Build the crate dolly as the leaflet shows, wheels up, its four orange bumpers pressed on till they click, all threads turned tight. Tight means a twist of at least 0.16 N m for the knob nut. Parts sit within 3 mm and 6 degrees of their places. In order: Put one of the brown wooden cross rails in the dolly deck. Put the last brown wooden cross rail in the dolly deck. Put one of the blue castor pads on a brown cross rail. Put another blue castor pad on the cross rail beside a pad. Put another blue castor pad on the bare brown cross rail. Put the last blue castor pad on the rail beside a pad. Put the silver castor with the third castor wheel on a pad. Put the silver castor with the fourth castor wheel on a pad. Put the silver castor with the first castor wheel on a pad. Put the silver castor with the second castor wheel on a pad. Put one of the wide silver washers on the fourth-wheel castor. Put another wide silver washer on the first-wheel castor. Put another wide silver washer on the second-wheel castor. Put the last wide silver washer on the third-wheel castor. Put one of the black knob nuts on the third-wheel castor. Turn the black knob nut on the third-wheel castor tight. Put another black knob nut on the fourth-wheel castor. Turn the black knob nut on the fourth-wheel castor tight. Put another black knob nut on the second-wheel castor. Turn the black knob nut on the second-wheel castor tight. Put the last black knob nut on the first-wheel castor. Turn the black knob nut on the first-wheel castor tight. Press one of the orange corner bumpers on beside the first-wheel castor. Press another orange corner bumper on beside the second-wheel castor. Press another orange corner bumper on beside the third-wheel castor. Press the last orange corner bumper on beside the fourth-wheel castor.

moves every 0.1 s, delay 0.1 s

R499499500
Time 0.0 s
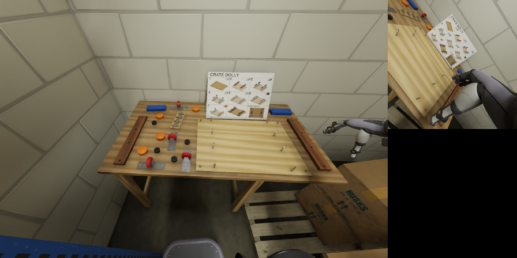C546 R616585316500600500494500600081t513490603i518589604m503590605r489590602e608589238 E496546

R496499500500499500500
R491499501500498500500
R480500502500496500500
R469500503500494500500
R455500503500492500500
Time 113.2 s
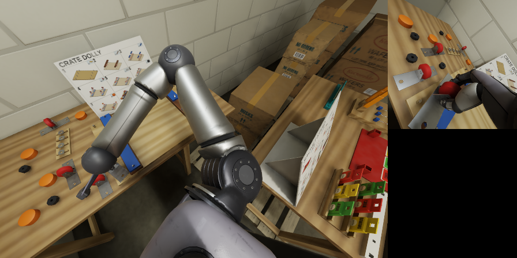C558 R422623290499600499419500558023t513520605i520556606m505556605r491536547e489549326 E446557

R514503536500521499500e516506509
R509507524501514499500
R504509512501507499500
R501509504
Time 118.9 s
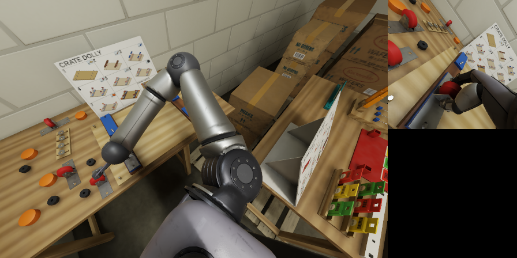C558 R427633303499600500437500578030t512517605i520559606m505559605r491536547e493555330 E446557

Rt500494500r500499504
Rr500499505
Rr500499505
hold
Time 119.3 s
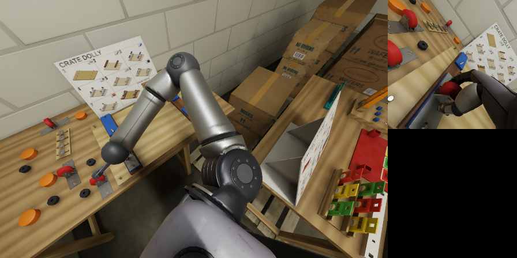C558 R427633303499600500437500578046t512510605i520569606m505568606r491534551e493555330 E446557

hold
hold
R500499499
Rr500500501
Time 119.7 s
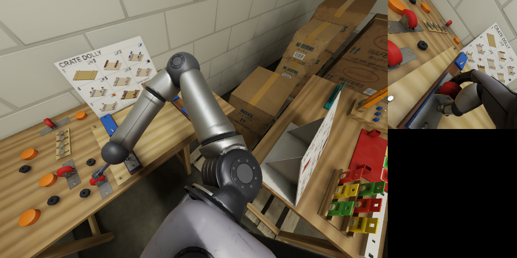C558 R427633303499600500437500578047t512509605i520569606m505568606r491534555e492555330 E446557

R500498499
hold
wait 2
R500498499
R500496499t500501500
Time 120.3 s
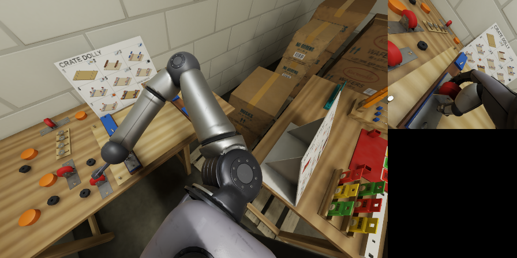C558 R427633303499600500437500578047t512509605i520569606m505568606r491534556e493555330 E446557

R500493498501500499500
R499486498
R498477497
R494476493
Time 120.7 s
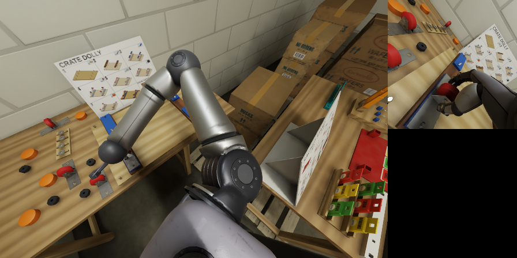C558 R426630303500600500437500578046t512510605i520569606m505568606r491534556e493554329 E446557

R489480488
R480489479
R470495471e465499481
R462499462e456502475
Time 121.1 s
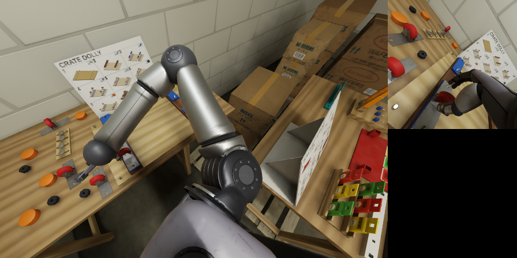C558 R422624298500600500437500578046t512510605i520569606m505568606r491534556e490550327 E446557

R457500457e452506469
R459501457e455507467
R464504462500499500500e462508469
R472509471e470512475
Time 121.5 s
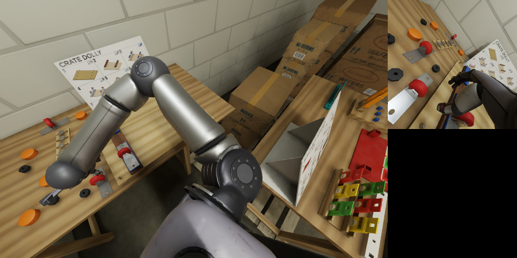C558 R408624285501600501437500578046t512510605i520569606m505568606r491534556e475551317 E446557

R481516480
R490518488
R496516495
R499511498
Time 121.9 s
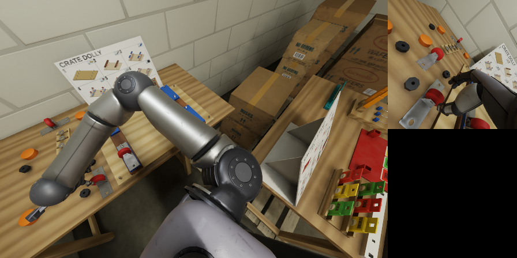C557 R402629278501600501436500577046t512510605i520569606m505568606r491534556e466555310 E446557

hold
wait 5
R501499500
hold
hold
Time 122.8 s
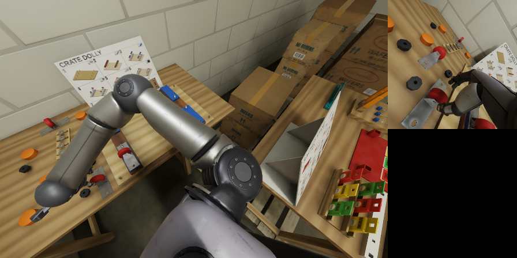C558 R401631278501600500436500577046t512510605i520569606m505568606r491534556e465557309 E446557

hold
R500501499
R501504499
R501511499499501501500
R501519500
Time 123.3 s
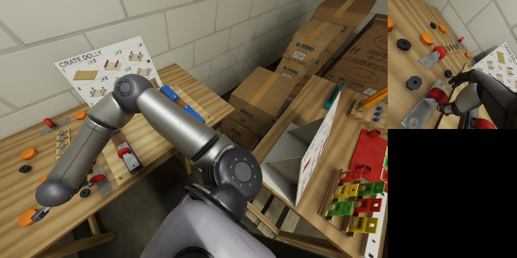C558 R402632278501600500436500577046t512510605i520569606m505568606r491534556e465557309 E446557

R501526500
R501528500t500504500i500496500m500495500
R500523499t500505500i500495500
R500516499m500495500
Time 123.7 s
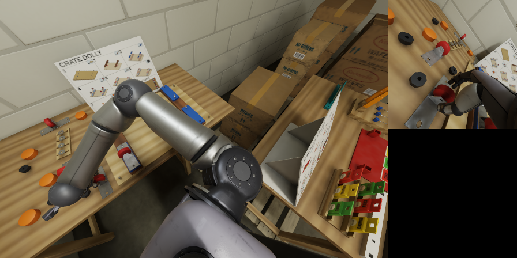C558 R402640278500600499437500578045t512511605i520568606m505568606r491534556e464561309 E446557

R500509499t500504500i500494500m500494500e498507499
Rt500505500i500494500m500494500e499505500
Ri500494500m500494500
Rt500505500i500494500m500494500
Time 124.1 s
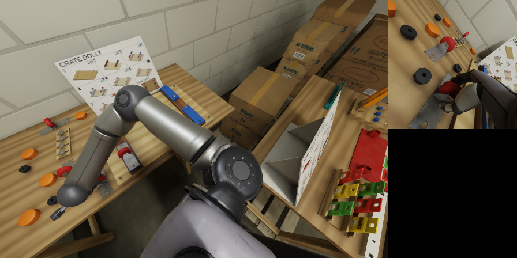C558 R402644278500600499437500578032t513516605i520561606m505560606r491534556e463563308 E446557

Rt500505500i500493500m500494500
Rt500503500i500493500m500500499
Rt500504499i499497499m500498499
Rt501510497i499497498m500496498r500500498
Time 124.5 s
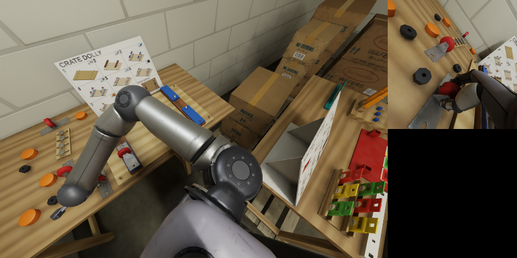C558 R402644278500600500437500578025t512518605i520556606m505556606r491534556e463564308 E446557

Rt501515496i499495498m500493498
Rt502515496i499494498r500500497
Rt501514497i499493498m499493498
R501498499r500500498
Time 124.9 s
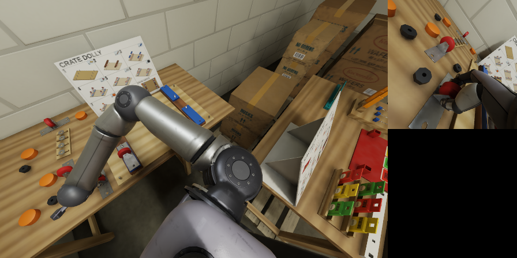C558 R402644278500600500437500578024t513520604i520556605m506556605r492534554e463564308 E446557

R500494499501500500500r500500498
R500487499r500500498
R501475500
R503464502r500500498e510481507
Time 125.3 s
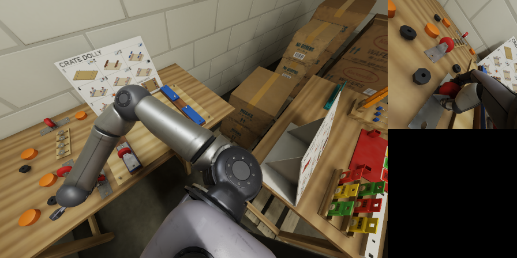C558 R402643278500600500437500578023t513520605i520556605m505556606r492534551e463563308 E446557

R510455507e517476512
R517450514e525472518
R528450523r500501498e536469524
R537452531e547471530
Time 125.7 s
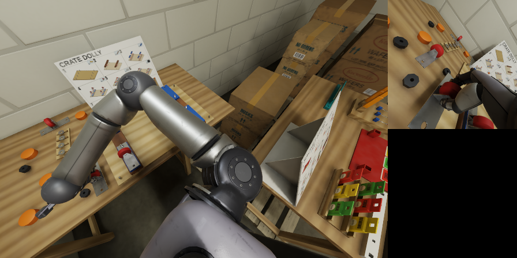C558 R404629280500600500437500578023t513520605i520556605m505556606r492534550e468555312 E446557

R547463539500500499500e558478535
R552472544e565487536
R556485547r500501499e571496534
R556493548e575505531
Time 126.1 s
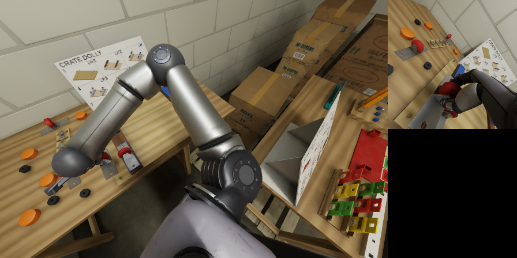C558 R419615293500600500437500578023t513520605i520556605m505556606r492535548e487546323 E446557

R557498548e579513525
R556499547e583520519
R556499547e587528511
R556499547500501500500e589537502
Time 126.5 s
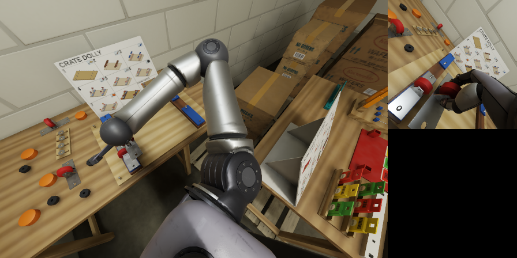C558 R438614310500600500437500578023t513520605i520556605m505556606r491536547e514550333 E446557

R556499547e587549492
R555499547
R555499547
R555499547
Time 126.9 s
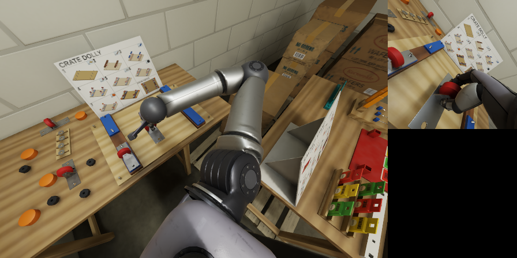C558 R457614327500600500437500578023t513520605i520556605m505556606r491536547e545565332 E446557

R556499547
R556500547
R555501547
R552504545
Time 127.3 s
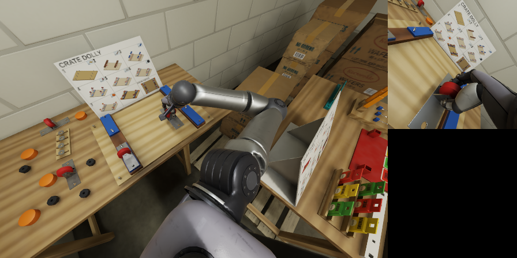C558 R476613344499600500438500578023t513520605i520556605m505556606r491536547e564588318 E446557

R545510539
R537517532501501499500
R526524522
R516527513
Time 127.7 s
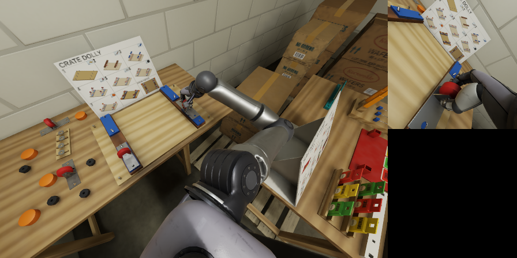C558 R493617358500600500438500578023t513520605i520556605m505556606r491536547e571598308 E446557

R507523506
R502516502
R500508500
hold
